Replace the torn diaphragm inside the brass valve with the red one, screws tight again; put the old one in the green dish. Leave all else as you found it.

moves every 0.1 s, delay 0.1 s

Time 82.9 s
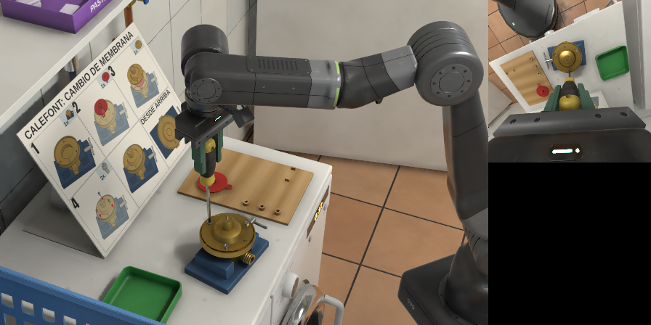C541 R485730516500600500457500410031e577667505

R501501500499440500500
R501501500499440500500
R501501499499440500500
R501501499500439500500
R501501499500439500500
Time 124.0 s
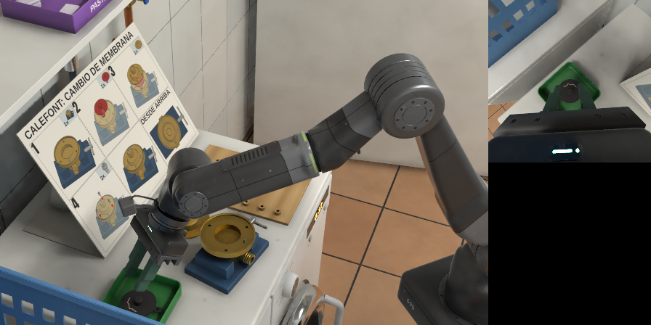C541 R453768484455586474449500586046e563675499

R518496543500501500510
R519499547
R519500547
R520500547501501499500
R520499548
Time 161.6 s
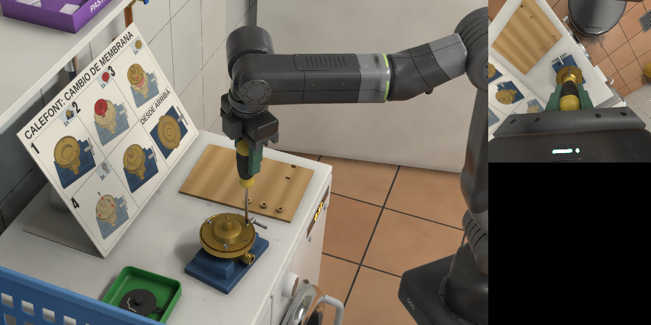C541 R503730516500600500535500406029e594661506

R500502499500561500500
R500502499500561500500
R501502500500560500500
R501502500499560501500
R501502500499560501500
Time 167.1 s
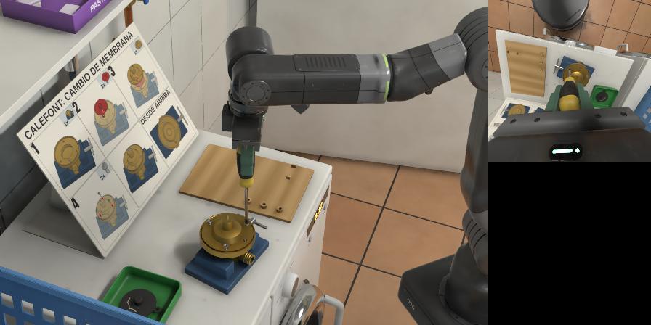C541 R503730515500600501469501405029e594661506

R501502500499560500500
R501502499500560500500
R500502499500560500500
R501502500499560500500
R501502500499560500500
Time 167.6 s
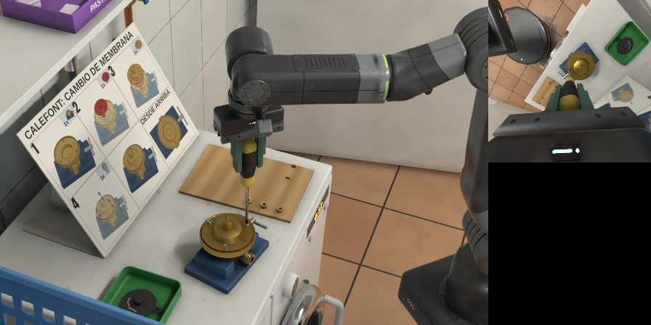C541 R503730516500600500401500487029e594661506

R501502499500560500500
R501502499500561500500
R501502499500561500500
R501502500500560501500
R501502500500556500500
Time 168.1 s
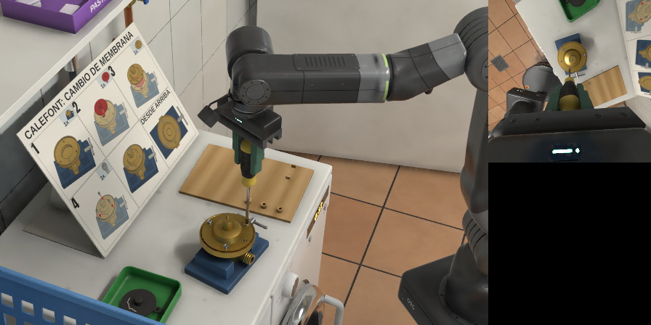C541 R503730516500600500445500584029e594661506

R500502500499535500500
R500502499500513500500
hold
hold
R501498500
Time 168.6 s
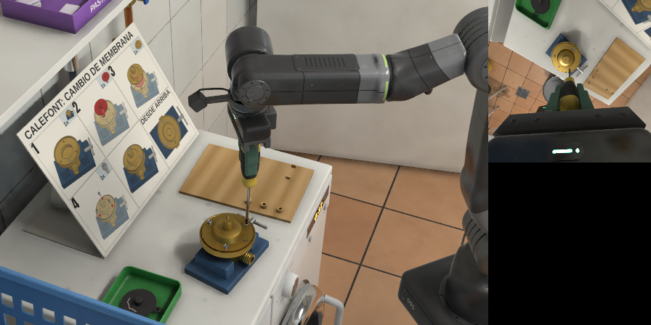C541 R503730515500600501474500596029e594661506

R501495500499496500500
R501495500499475500500
R501497500500453500500
R501498500500443501500
R501499499500441500500
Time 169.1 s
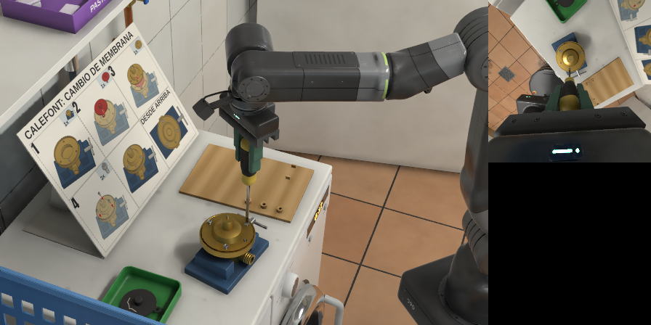C541 R503729516500600500424500565029e594661506

R501499499500441500500
R501500500500441500500
R501499500500441500500
R501499500500441500500
R501499500500441500500
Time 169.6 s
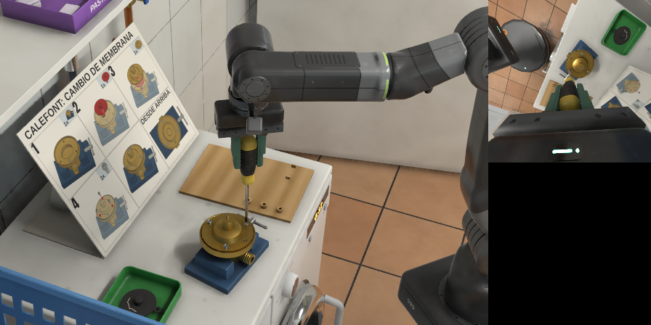C541 R503729515500600500408500461029e594661506

R501499500500441500500
R501499499500440500500
R501500499500440500500
R501500500500441500500
R501499500500441500500
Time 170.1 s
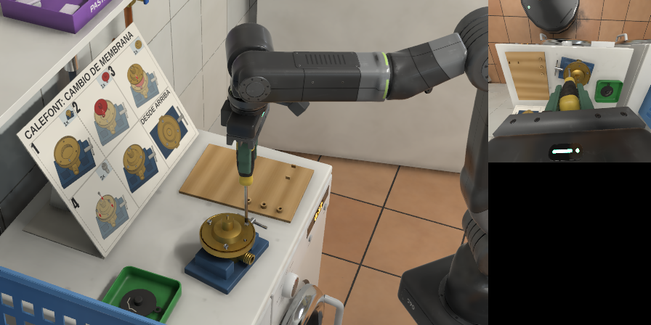C541 R503729515500600500496500400029e594661506

R501499500500441500500
R501499500500441500500
R501499500501440500500
R501499500500440500500
R502499500500441500500
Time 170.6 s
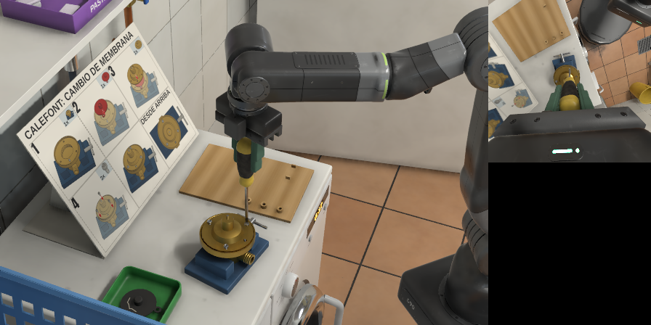C541 R503729515500600500588500453029e594661506

R501499500500441500500
R501499499500441501500
R501500500500445500500
R501503500500465500500
R501506500500492500500
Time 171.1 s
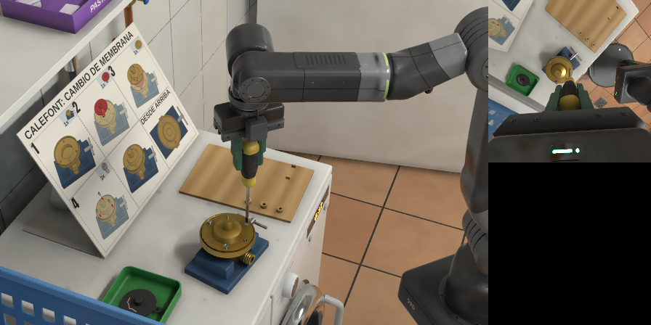C541 R503729515500600500589500546029e594661506

R501504500500523500500
R501502500500547500500
R501502499500558500500
R501502499500560500500
R501502499500560500500
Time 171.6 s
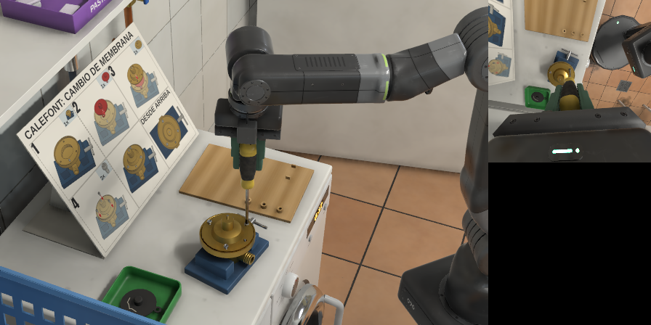C541 R503730515500600501591500459029e594661506

R501502500500560500500
R501502500500561500500
R501502500500561500500
R501502499500560500500
R501502499500560500500
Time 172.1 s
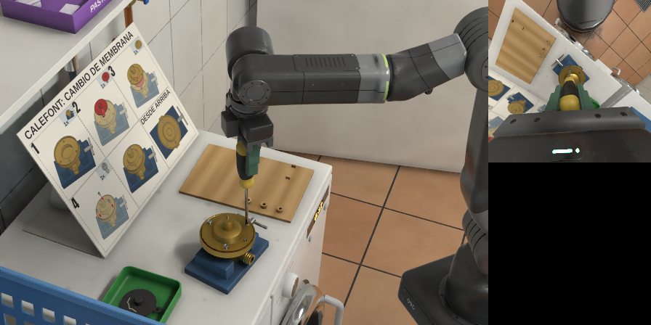C541 R503730515500600501513501401029e594661506

R501502500499560500500
R501502500499560500500
R500502499500561500500
R500502499500561500500
R501502500500560500500
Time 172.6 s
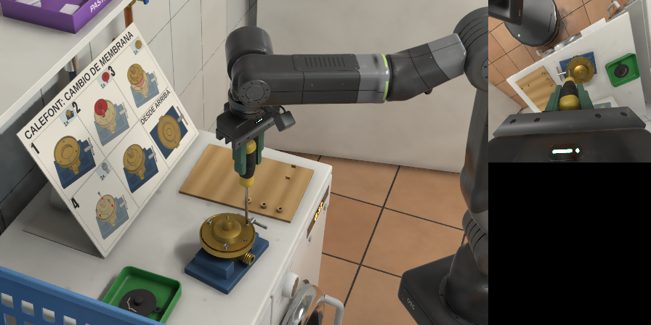C541 R503730515500600501416501445029e594661506

R501502500499560501500
R501502500500560501500
R501502499500560500500
R500502499500561500500
R500502500500561500500
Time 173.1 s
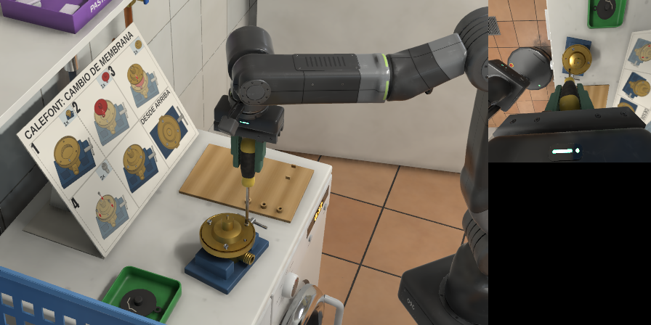C541 R503730516500600500414500552029e594661506

R501502500500560500500
R501502500500556501500
R501502499500536501500
hold
hold
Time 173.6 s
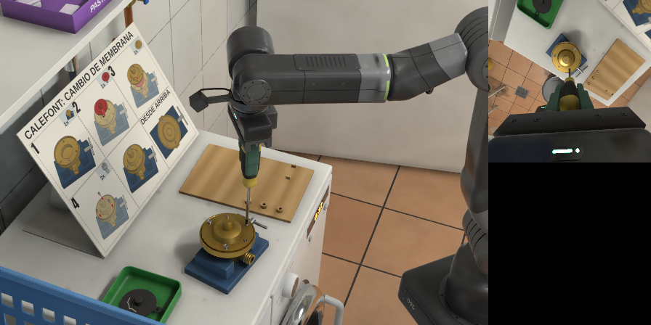C541 R503730516500600500473500596029e594661506

hold
R500498500
R500495500500497500500
R501495499500476500500
R501497499500453500500
R501498500500443500500
